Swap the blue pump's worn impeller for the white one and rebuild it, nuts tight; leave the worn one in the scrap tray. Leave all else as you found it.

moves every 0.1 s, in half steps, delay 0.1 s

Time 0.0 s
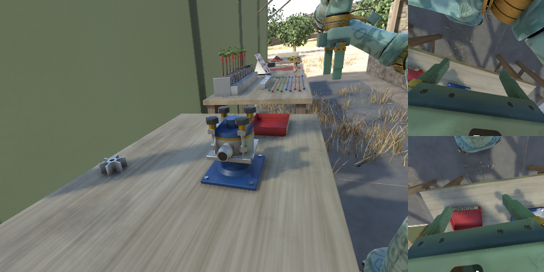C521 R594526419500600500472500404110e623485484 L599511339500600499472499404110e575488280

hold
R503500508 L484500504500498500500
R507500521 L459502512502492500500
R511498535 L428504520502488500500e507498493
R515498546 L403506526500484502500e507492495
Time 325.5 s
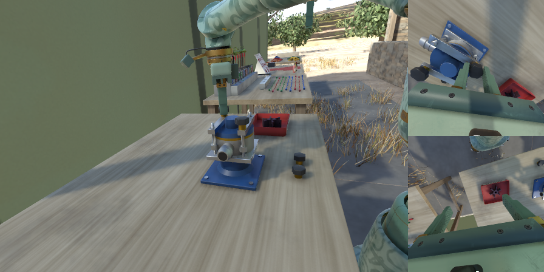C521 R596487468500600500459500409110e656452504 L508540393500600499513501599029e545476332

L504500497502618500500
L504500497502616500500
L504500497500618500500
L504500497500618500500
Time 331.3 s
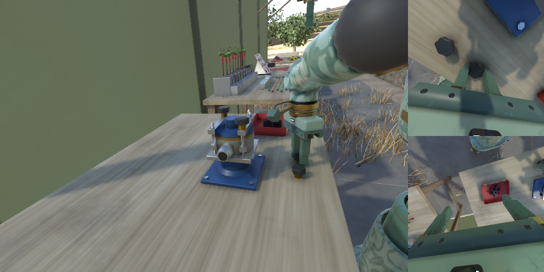C521 R597487468500600500459500409110e656452504 L557576380500600499490501600030e547499312

L500496498500498500500
L500474498500488500500
L500444500500474500500
L500414500500452500500
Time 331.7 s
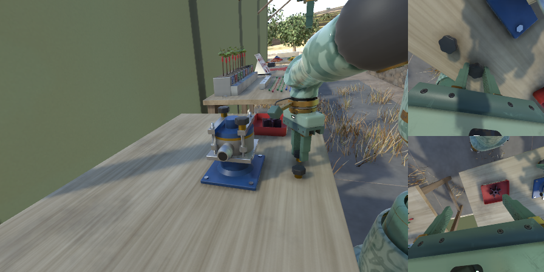C521 R596487468500600500459500409110e656452504 L557572380500600499483501599030e547498312

L494394503500430500500
L479390505500416498500
L463392507498408498500
L441408513498404500500
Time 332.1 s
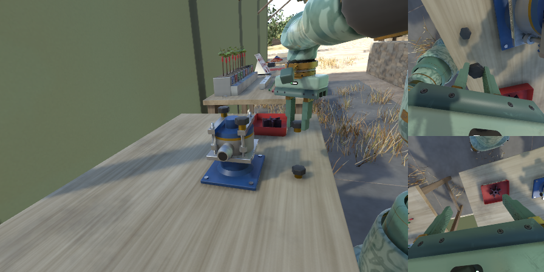C521 R597487468500600500459500409110e656452504 L553549380500600500434500575030e546490309

L422428517500404500500
L406452520500410500500
L402472520500420502500
L421488515500440502500
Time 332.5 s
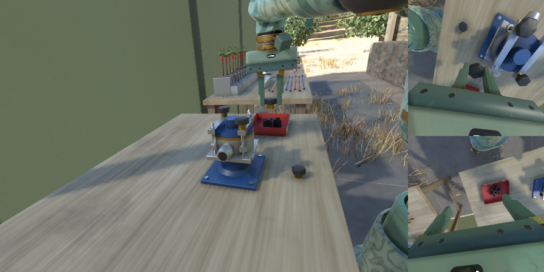C521 R597487468500600500459500409110e656452504 L535535384501600499401501514030e545484313

L447496512500464502500
L475500506500484502500
L492500501
hold
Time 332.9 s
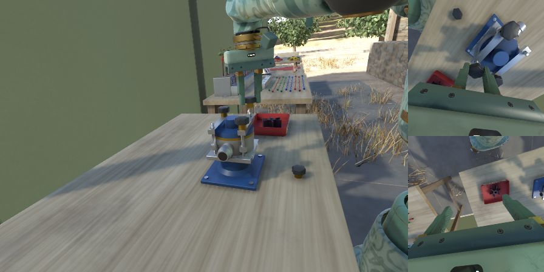C521 R596487468500600500459500409110e656452504 L526534386500600499401500489030e545484318

L502500498500500500500
hold
L502502500
L500510500
L500522500
L500524500
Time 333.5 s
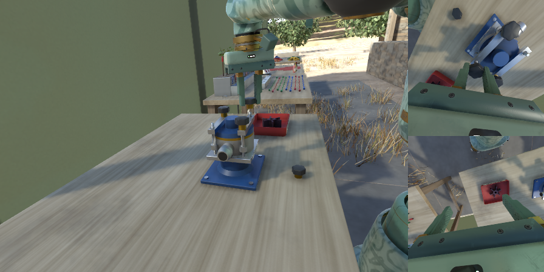C521 R597487468500600500459500409110e656452504 L525535386500600499401500489030e545485318

L500520500500508500500
L502512500500550500500
L502504500500594502500
L502502500500612500500
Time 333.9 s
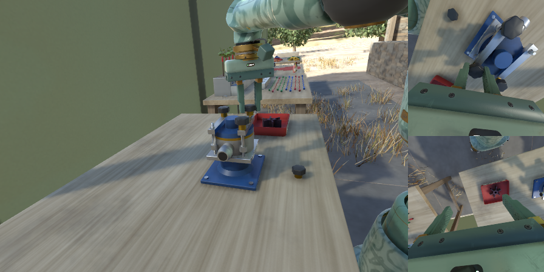C521 R597487467500600500459500409110e656452504 L525540386500600499400500506030e545486318

L502502500500616500500
L502502500500618500500
L502502500500620500500
L502502500500620500500
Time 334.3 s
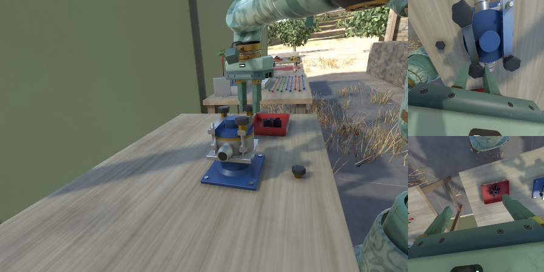C521 R597487468500600500459500409110e656452504 L525540386500600499440501580030e545482318

L504502499500618500500
L504502499500616500500
L504502499500618500500
L504502499500618500500
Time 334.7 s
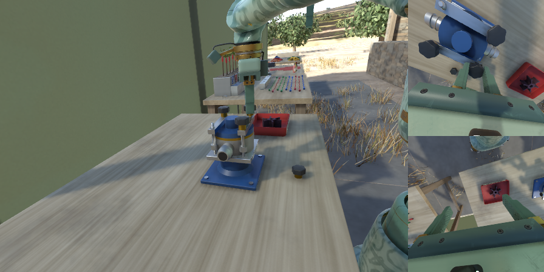C521 R596487468500600500459500409110e656452504 L525540386500600499525501597030e545477318

L504502499500618500500
L504502497500620500500
L502502498500618500500
L502502498500618500500
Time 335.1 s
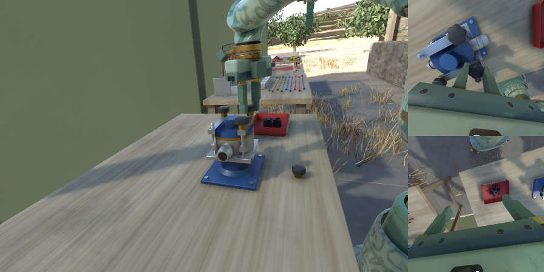C521 R596487468500600500459500409110e656452504 L525540386500600499591501540030e545474318

L502502498500616500500
L502500498500616500500
L502500498500618500500
L502500498500618500500
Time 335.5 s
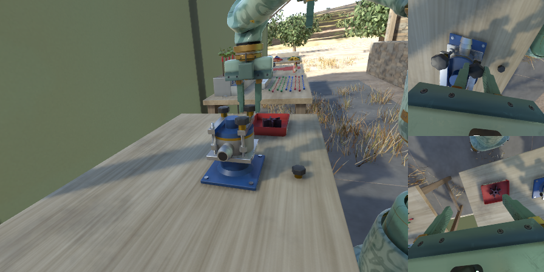C521 R597487468500600500459500409110e656452504 L525540386500600499589500454030e546471319

L502500498500618500500
L502500498498618500500
L502500498498618500500
L502500500500618500500
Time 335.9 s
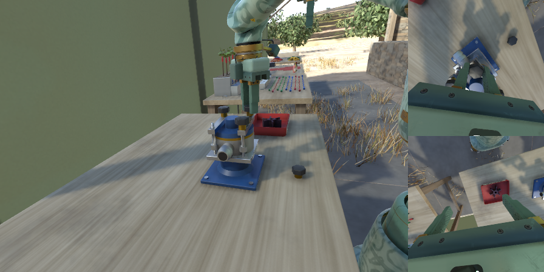C521 R596487468500600500459500409110e656452504 L526540386500600499519499402030e546469319

L502500500498608500500
L502500500498568500500
hold
L502500500500504500500
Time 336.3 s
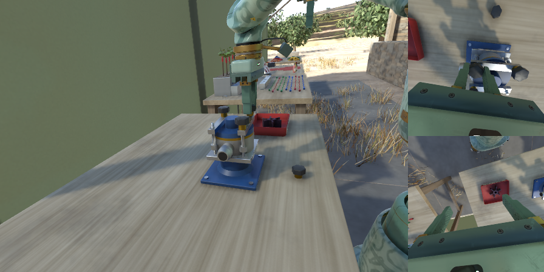C521 R596487467500600500459500409110e656452504 L526540386500600499449500414030e546467320

hold
hold
L502500500500450500512
L502500500500400500500
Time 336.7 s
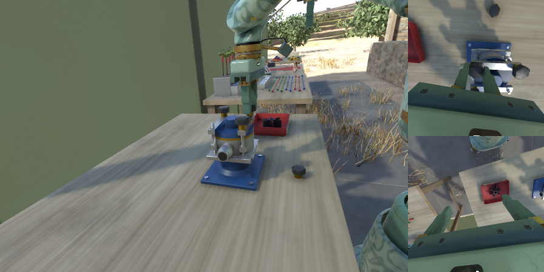C521 R596487468500600500459500409110e656452504 L526540386500600499447500415030e546467320

L502500500500384500500
L500498500500384500500
L500500498500384500500
L500498498500382500500
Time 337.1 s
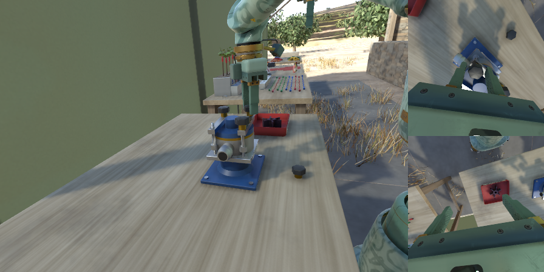C521 R597487468500600500459500409110e656452504 L526540386500600499525499403042e546469319

L500498500500382500500
L500500500500382500500
L502500500500384500500
L502498500500384500500
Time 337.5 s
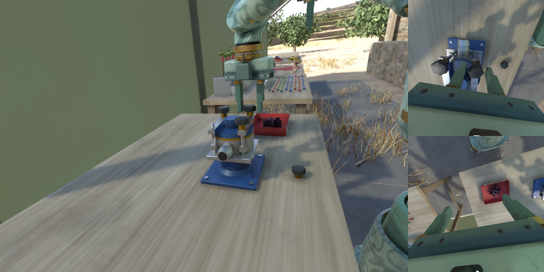C521 R596487468500600500459500409110e656452504 L526540386500600499596499471042e546472319

L500498500500384500500
L500500498500384500500
L500500500500382502500
L502498500500384500500
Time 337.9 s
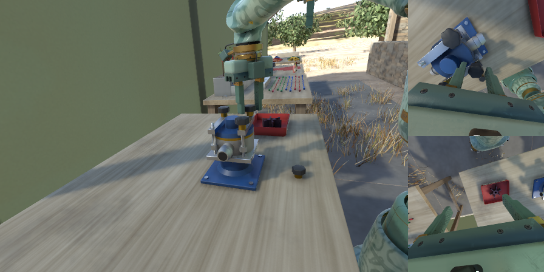C521 R596487468500600500459500409110e656452504 L525540386500600499589500546042e545474318

L502498500500384500500
L500500500500384500500
L500500500500384500500
L502500498500382500500
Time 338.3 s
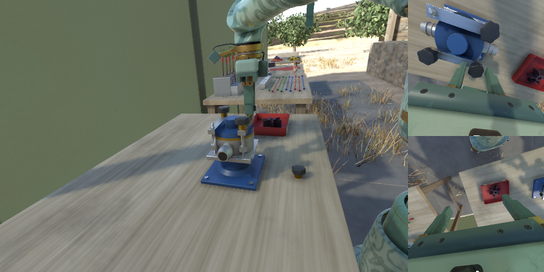C521 R596487468500600500459500409110e656452504 L525540386500600499519501598042e545478318

L502498498500382500500
L500498500500384500500
L500500500500384500500
L502500500500384498500
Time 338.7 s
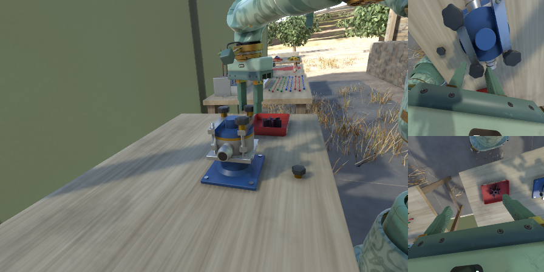C521 R596487468500600500459500409110e656452504 L525540386500600500435500576042e545481317

L502498500500384498500
L500500500498382500500
L500500500498382500500
L502498500500400500460
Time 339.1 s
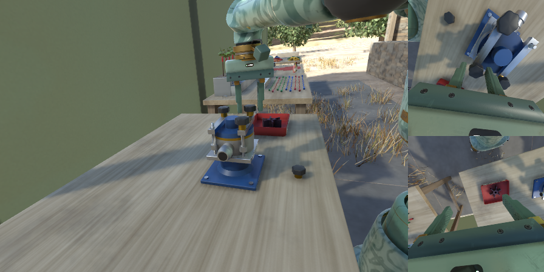C521 R596487468500600500459500409110e656452504 L525540386500600499400500497042e545486318

L502500498500482500500
L500500498500572500500
L502500500500610500500
L502500500500618500500
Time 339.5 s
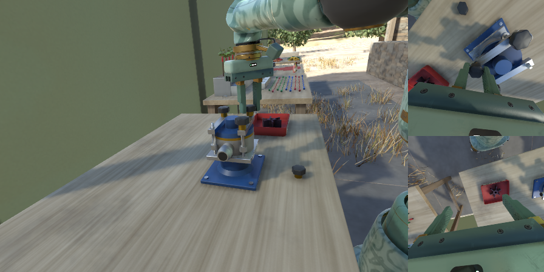C521 R597487468500600500459500409110e656452504 L525540386500600499402500481029e545487318

L502500500500618500500
L502500500500618500500
L502500500500616500500
L502500500500618500500
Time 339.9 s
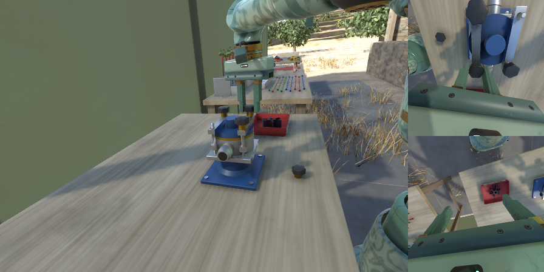C521 R596487468500600500459500409110e656452504 L525540386500600499424501565029e545482318

L502500500500618500500
L502500500500618500500
L502500500500618500500
L502500500500616500500
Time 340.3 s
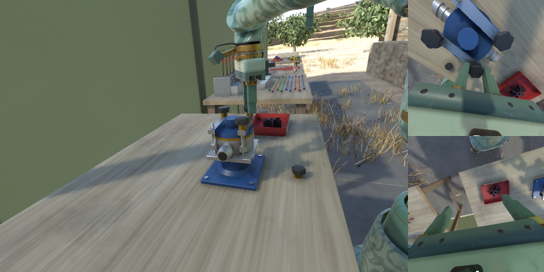C521 R596487468500600500459500409110e656452504 L525540386500600499504501600029e545478318

L502500500500616500500
L502500500500618500500
L502500500500618500500
L502500500500618500500
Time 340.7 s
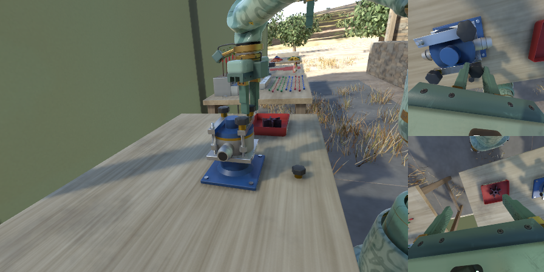C521 R596487468500600500459500409110e656452504 L525540386500600499580501560029e545474318

L502500498500616500500
L502498498500618500500
L502498498500616500500
L502498500500616500500
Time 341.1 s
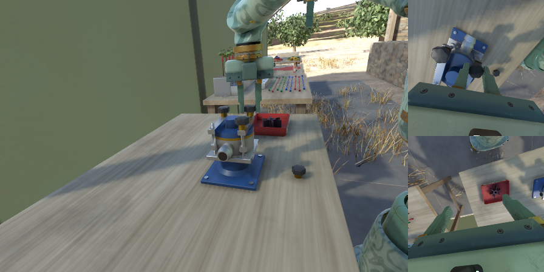C521 R596487468500600500459500409110e656452504 L525540386500600499597500474029e546471319

L502498500500616500500
L502498500500618500500
L502498498498618500500
L502498498500616500500
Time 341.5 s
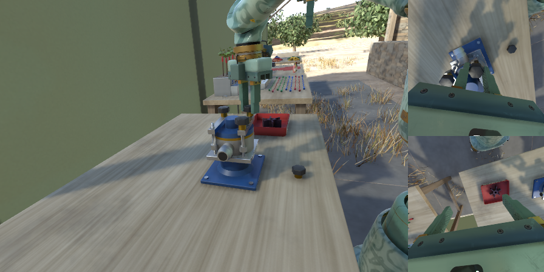C521 R596487468500600500459500409110e656452504 L525540386500600499540499409029e546469319

L502498498500616500500
L502498498498602500512
L502498500500518500500
L502498500500428500500
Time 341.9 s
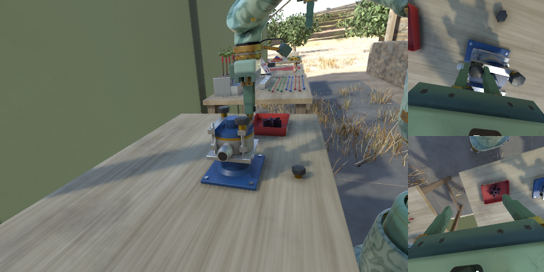C521 R596487468500600500459500409110e656452504 L525540386500600499458499409035e546467320

L502500498500390500500
L500500500500384500500
L500500500500384500500
L500500500500384500500
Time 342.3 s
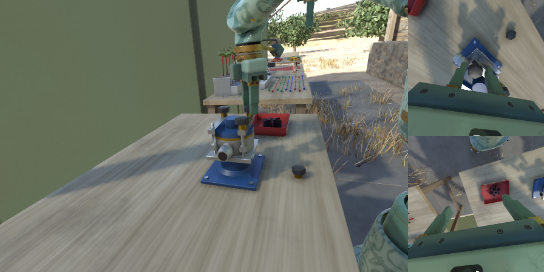C521 R596487468500600500459500409110e656452504 L526540386500600499526499403041e546469319

L500498500500382500500
L502498498500382500500
L502500498500382500500
L502500500500382500500
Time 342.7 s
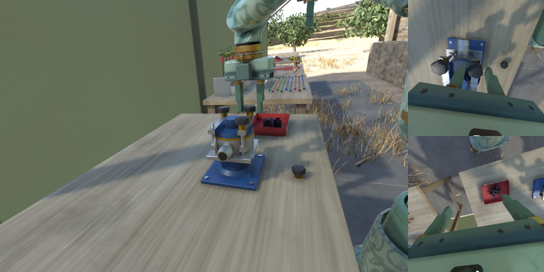C521 R596487468500600500459500409110e656452504 L526540386500600499592499460041e546471319

L500498500500384500500
L500498500500384500500
L500500500500384500500
L502500500498384500500
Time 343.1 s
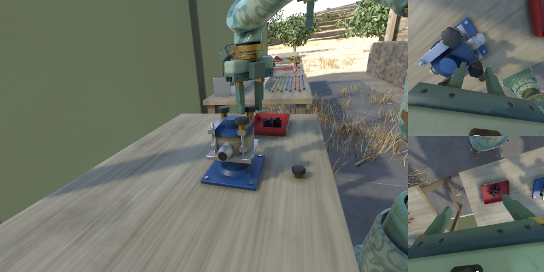C521 R596487468500600500459500409110e656452504 L525540386500600499588500547041e545474318

L500498500498384500500
L500500500500384500500
L502500500500382500500
L502498500500382500500
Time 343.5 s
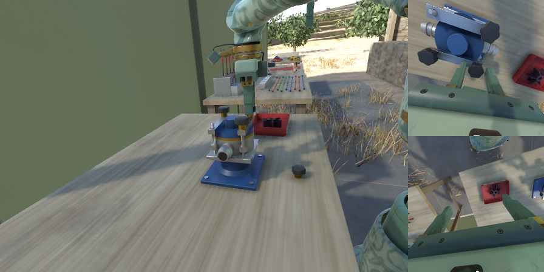C521 R597487468500600500459500409110e656452504 L525540386500600499519501598041e545477318

L500500500500382500500
L500500498500384500500
L502500498498384500500
L502500500498384500500
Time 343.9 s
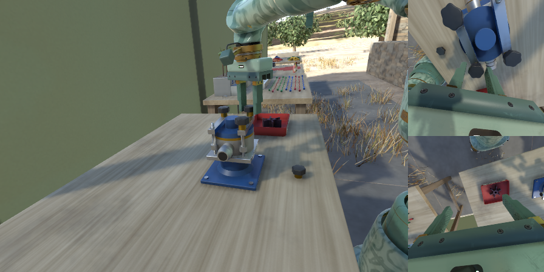C521 R596487468500600500459500409110e656452504 L525540386500600499435501576041e545481317

L500498500500384500500
L500498500500384500500
L500500500500382500500
L502500500500392500500
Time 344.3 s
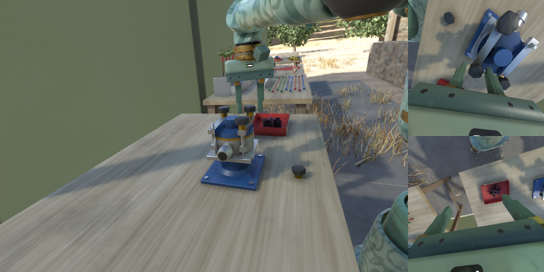C521 R596487468500600500459500409110e656452504 L525540386500600499400500497041e545485317

L502500500500432500500
hold
hold
hold
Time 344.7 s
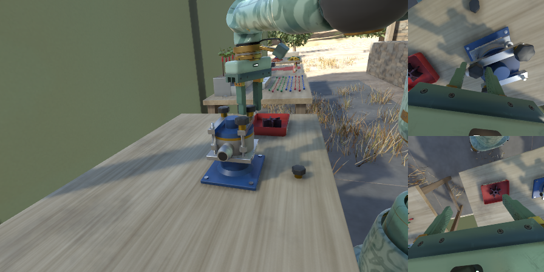C521 R596487468500600500459500409110e656452504 L525540386500600499415500447041e545489318

L500498500500550500460
L500498500500600500500
L502498500500616500500
L502498498500616500500
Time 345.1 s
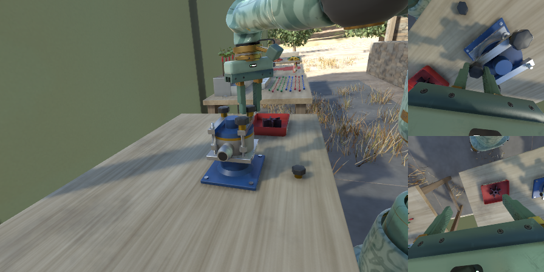C521 R596487468500600500459500409110e656452504 L525540386500600499402500482030e545486318

L502498498500618500500
L502498500500618500500
L502498500500616500500
L502498500500616500500
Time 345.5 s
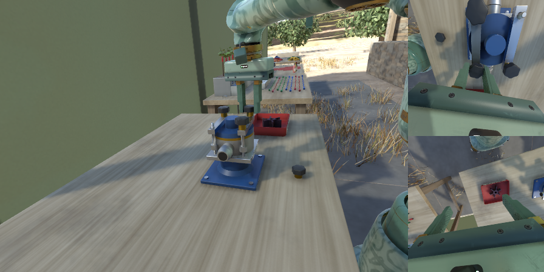C521 R596487468500600500459500409110e656452504 L525540386500600499424501566029e545482318

L502498500500618500500
L502498498500616500500
L502498498500616500500
L502498500500618500500
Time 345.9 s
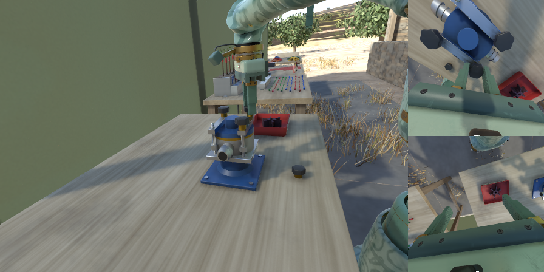C521 R596487468500600500459500409110e656452504 L525540386500600499503501600029e545478318

L502498500500616500500
L502498500500616500500
L502498500500618500500
L502498498500618500500
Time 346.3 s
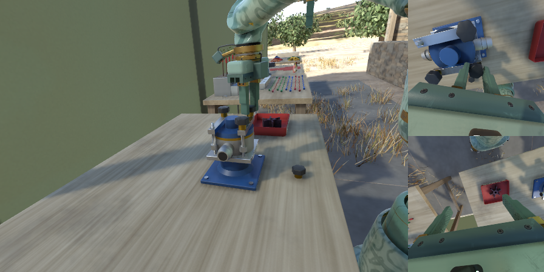C521 R596487468500600500459500409110e656452504 L525540386500600499580501560029e545474318

L502498498500616500500
L502498498500616500500
L502498498500616500500
L502498498500618500500
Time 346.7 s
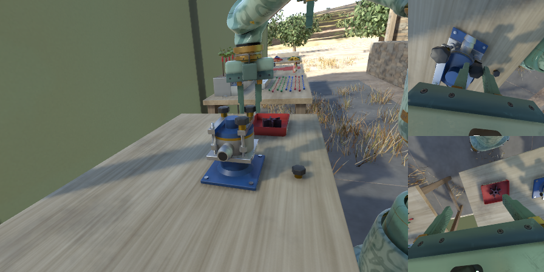C521 R596487468500600500459500409110e656452504 L525540386500600499597500475029e546471319

L502498498500618500500
L502498498500618500500
L502498498500616500500
L502498498500618500500
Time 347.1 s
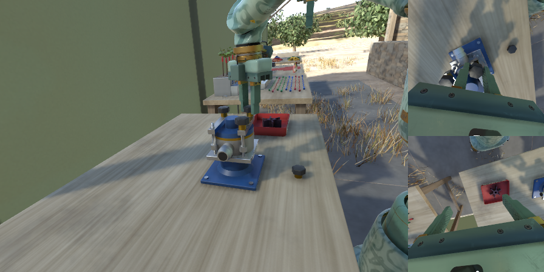C521 R596487468500600500459500409110e656452504 L525540386500600499540499409029e546469319

L502498498500618500500
L502498498500600500512
L502498498500518500500
L502498500500430500500
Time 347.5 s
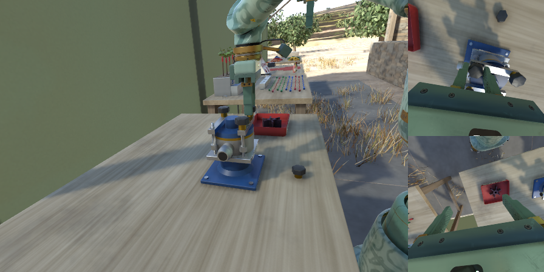C521 R596487468500600500459500409110e656452504 L526540386501600499458500409041e546467320

L500500500500390500500
L500500500500382500500
L502498500500382500500
L502498500500382500500
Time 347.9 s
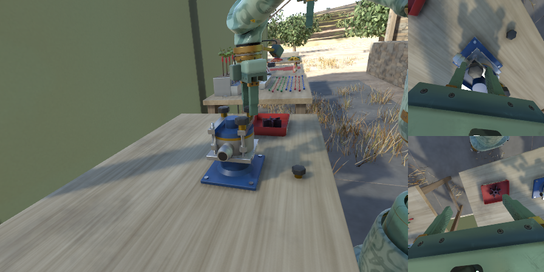C521 R596487468500600500459500409110e656452504 L525540386500600499526499403041e546469319

L500500500500382500500
L500500500500384500500
L500500500500384500500
L500498498500382500500
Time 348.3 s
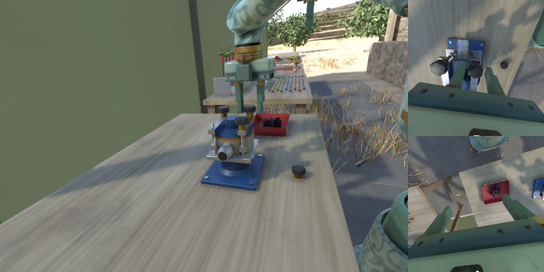C521 R596487468500600500459500409110e656452504 L526540386500600499592499460041e546471319

L502498498500384500500
L502500500500384500500
L500500500498382500500
L500500500498384500500
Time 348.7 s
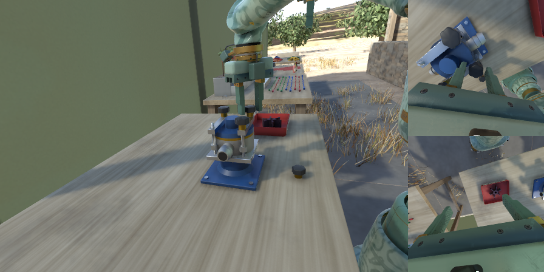C521 R596487468500600500459500409110e656452504 L526540386500600499589500546041e545474318

L502498500500384500500
L502498500500382500500
L500500500500382500500
L500500500500384502500
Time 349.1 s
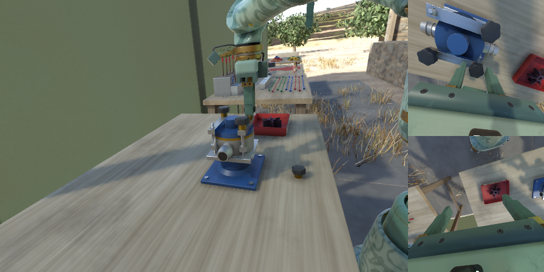C521 R596487468500600500459500409110e656452504 L526540386501600499519501598041e545477318

L502500500500384500500
L502498500500384500500
L500500498500384500500
L500500500500384500500
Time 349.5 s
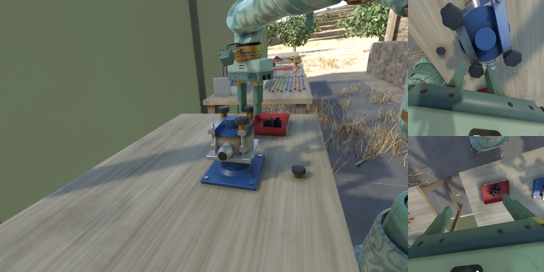C521 R596487468500600500459500409110e656452504 L526540386500600499435501576041e545481317

L500500500500382500500
L502498500500382500500
L502498500500384498500
L502500500500400498460
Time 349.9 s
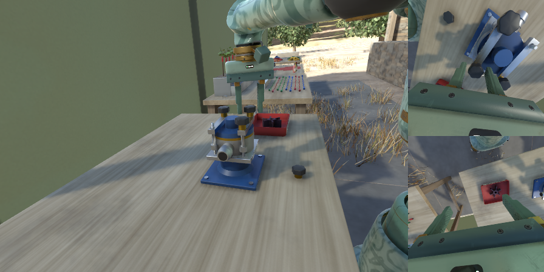C521 R596487468500600500459500409110e656452504 L525540386500600499400500496041e545485317

L500500498500482500500
L500500498500572500500
L500500498500610500500
L502500500500618500500
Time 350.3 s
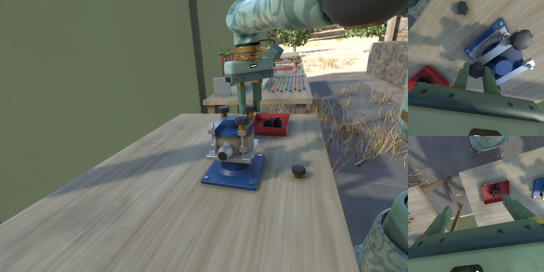C521 R597487468500600500459500409110e656452504 L525540386500600499402500481029e545486317

L502500500500618500500
L502500500500618500500
L502500500500616500500
L502500498500618500500
